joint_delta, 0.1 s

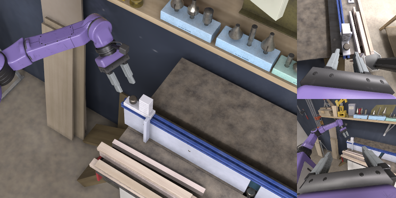R joints 137 68 92 113 129 63 -40, 388 -98 1443, 29 90 -33, 96 -26 14, 94. L joints 121 72 69 71 100 100 -93, 565 441 1174, 30 -55 -78, -88 -48 0, 44. Torso joints 801. Camera 436 -423 2422, 13 53 -84, 98 -21 2

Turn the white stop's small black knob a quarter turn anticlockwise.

L491500500506507484506500
